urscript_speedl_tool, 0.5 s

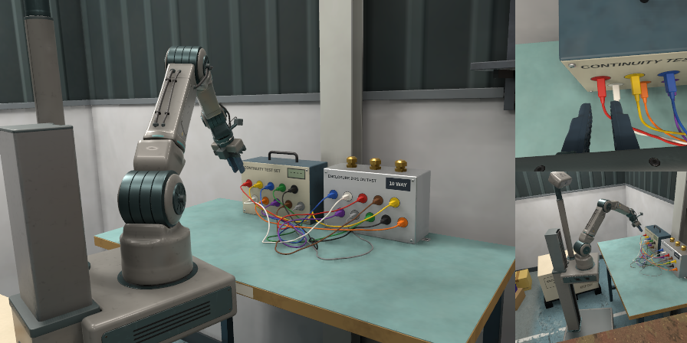R -78 270 1550, 31 87 40, 79 0 -62, 20. Base. Camera 450, -1 18 98, 100 4 0

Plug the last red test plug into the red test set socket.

speedl(in_tool([-0.036, 0.105, -0.180, 0.00, 0.00, 0.00]), a=5)
rq_move(186)
set_base([0.000, 0.000, 0.002])
